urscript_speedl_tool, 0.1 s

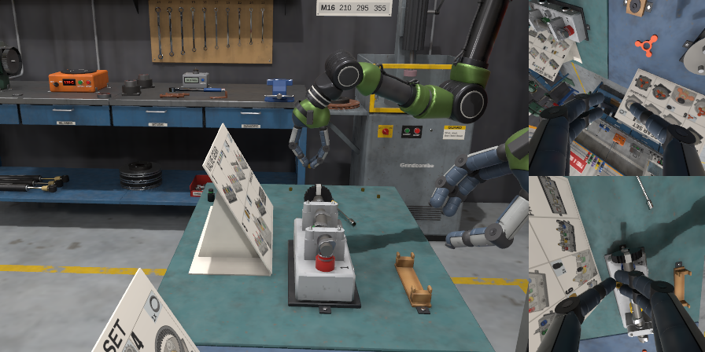R 115 357 1197, 0 100 1, 99 0 -16, 0, tips 0 -10 145, 12 5 145, -12 10 147. L 218 228 533, -60 72 36, -4 42 -91, 36, tips 0 27 145, 12 -26 146, -12 -26 146. Base. Camera 585, 0 32 95, 100 -1 0

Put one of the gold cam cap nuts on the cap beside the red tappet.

speedl(in_tool([-0.235, -0.017, 0.031, -0.01, 0.05, -0.76]), a=5) # right
rq_move(255) # right
set_thumb([0.000, 0.000, 0.000]) # right
set_index([0.000, 0.000, 0.000]) # right
set_middle([0.000, 0.000, 0.000]) # right
speedl(in_tool([0.000, 0.000, 0.000, 0.00, 0.00, 0.00]), a=5) # left
rq_move(182) # left
set_thumb([0.000, 0.000, 0.000]) # left
set_index([0.000, 0.000, 0.000]) # left
set_middle([0.000, 0.000, 0.000]) # left
set_base([0.000, 0.000, 0.00])
